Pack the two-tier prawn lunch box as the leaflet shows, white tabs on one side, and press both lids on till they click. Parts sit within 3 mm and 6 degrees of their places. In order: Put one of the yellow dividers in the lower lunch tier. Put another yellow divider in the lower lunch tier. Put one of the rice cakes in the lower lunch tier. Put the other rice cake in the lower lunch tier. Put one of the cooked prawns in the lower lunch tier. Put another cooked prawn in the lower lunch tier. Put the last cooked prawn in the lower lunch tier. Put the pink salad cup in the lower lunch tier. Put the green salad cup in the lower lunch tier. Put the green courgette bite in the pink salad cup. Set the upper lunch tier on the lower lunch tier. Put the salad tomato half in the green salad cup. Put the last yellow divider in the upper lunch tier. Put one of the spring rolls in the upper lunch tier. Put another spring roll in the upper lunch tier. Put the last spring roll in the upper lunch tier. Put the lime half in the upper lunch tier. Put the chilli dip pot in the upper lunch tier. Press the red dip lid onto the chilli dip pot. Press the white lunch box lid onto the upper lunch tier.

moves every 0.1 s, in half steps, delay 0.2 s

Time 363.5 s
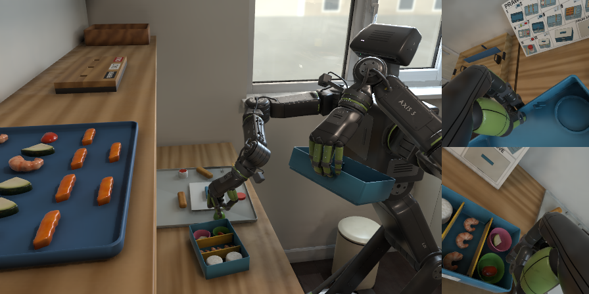C523 R502666492494600499401494488000t521544581i517547624m506544574r490540566l478539560e535608572 L557594431500600500580500560000t515460624i521448625m504447624r487448621l472449609e622586399

R506500510502534505500e507502463
R506500510502534505500e508502465
R505498507501536507500
R505500507503536506500
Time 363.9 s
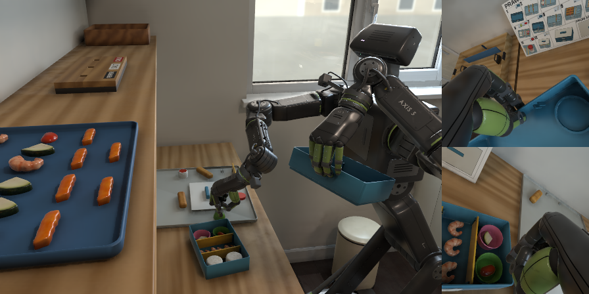C523 R503666493490600501401490511000t521544581i517547624m506544574r490540566l478539560e536609567 L557594431500600500580500560000t515460624i521448625m504447624r487448621l472449609e622586399

R505506507503532506500e515528465
R505530507503522504500e516544472
R503548506501514503500e514536480
R502532505e509520489
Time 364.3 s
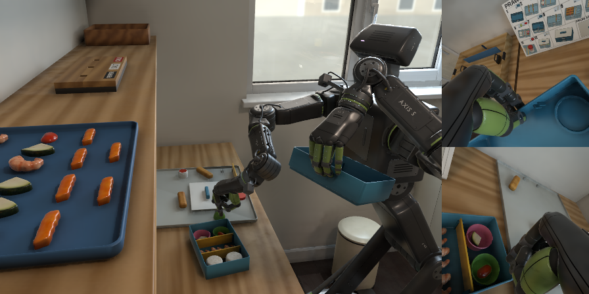C523 R503668494486599506409485538000t521544581i517547624m506544574r490540566l478539560e539615558 L557594431500600500580500560000t515460624i521448625m504447624r487448621l472449609e621586399

hold
R501498503
hold
hold
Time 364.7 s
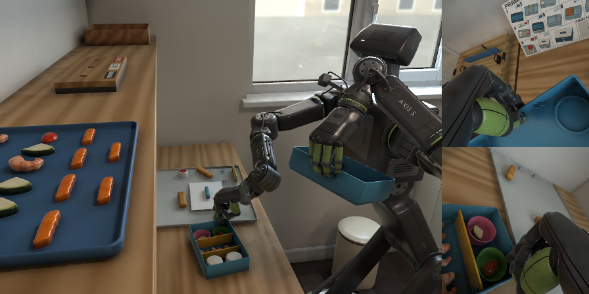C523 R503674495486599507411484542000t521544581i517547624m506544574r490540566l478539560e540617557 L557594432500600500580500560000t515460624i521448625m504447624r487448621l472449609e621586399

hold
R502508501
R502518501
R503522502
R501520503
